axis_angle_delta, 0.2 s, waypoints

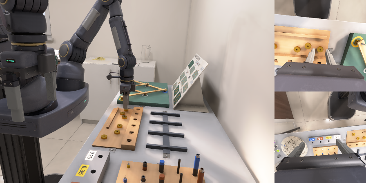R 268 -421 255, 0 0 -100, 0 100 0, 110. L 366 138 43, 0 0 -100, -3 100 0, 35. Base. Camera 543 -799 430, -12 94 -31, 99 14 4

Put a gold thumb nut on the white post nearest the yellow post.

left position: 0.0 0.0 -1.6; rotation: -0.28 -0.95 -0.15 0.1
base: 0.0 0.0 0.0
